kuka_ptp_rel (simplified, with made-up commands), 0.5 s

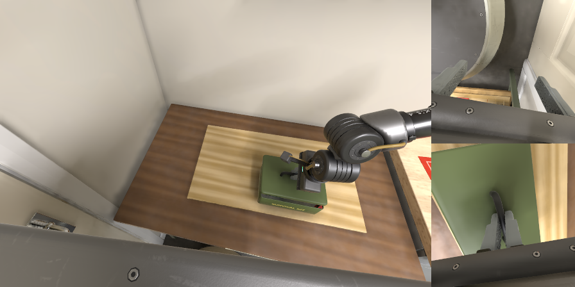R joints 91 33 -120 132 -64 -39 -83, 429 -220 941, 34 6 -94, 94 -8 34, 9. L joints -11 3 -11 21 0 -5 -1, 72 274 425, 9 0 -100, 21 98 2, 110. Torso joints 834. Camera 122 8 1519, 57 7 -82, 12 -99 0

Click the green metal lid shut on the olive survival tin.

R: PTP_REL {A1 -2.70, A2 0.39, A3 -1.20, A4 -1.69, A5 2.67, A6 -2.60, A7 -3.10}
R: GRIP(0.2)
L: PTP_REL {A1 -0.42, A2 0.06, A3 0.01, A4 0.94, A5 0.04, A6 -0.52, A7 0.01}
